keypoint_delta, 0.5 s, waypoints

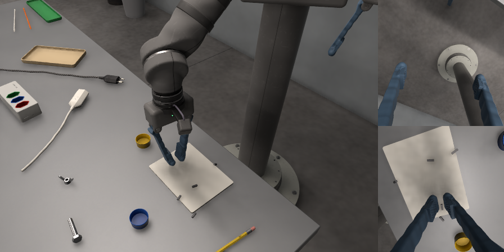R -34 556 488, 5 99 -9, -85 0 -53, 10. L 389 349 593, 0 100 0, -85 0 53, 124. Camera 596, 0 68 73, 100 0 0

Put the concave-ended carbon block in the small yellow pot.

R496519510500501500500501500 L500500500
